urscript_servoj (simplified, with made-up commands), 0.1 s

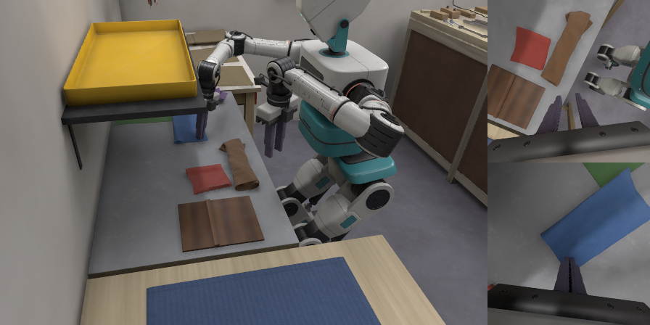R joints 95 26 -94 90 -94 85 -70, 526 -101 16, 16 0 -99, -71 -69 -11, 2. L joints 118 64 -92 122 116 -98 5, 343 245 142, 0 -9 -100, -83 -55 5, 35. Torso joints 211. Base. Camera 657 1172 756, -19 -80 -56, -97 22 1
right: servoj([1.6588, 0.4578, -1.6382, 1.5754, -1.6352, 1.4776, -1.2163])
right: rq_move(250)
left: servoj([2.0547, 1.1211, -1.6027, 2.1373, 2.0182, -1.7187, 0.0847])
left: rq_move(186)
set_torso([0.211])
set_base([0.000, 0.000, 0.0000])

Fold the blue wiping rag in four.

right: servoj([1.6668, 0.4602, -1.6336, 1.5747, -1.6294, 1.4853, -1.2202])
right: rq_move(243)
set_base([0.000, 0.000, -0.0003])
